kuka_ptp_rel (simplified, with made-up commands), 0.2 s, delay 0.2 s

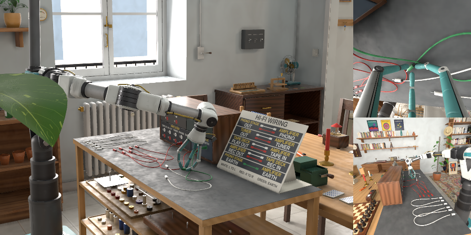R joints 84 71 -101 51 -65 89 -60, 477 -563 19, -15 33 -93, -81 -58 -7, 20, tips 0 -17 199, 14 8 199, -14 8 199. Torso joints 339. Base. Camera -820 -2287 700, 57 79 -20, 81 -59 0

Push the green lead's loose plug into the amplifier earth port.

PTP_REL {A1 -0.07, A2 -0.15, A3 0.02, A4 -0.27, A5 0.05, A6 0.06, A7 -0.12}
GRIP(22.6)
SET_index({index_x 3.9, index_y 1.1, index_z 2.0})
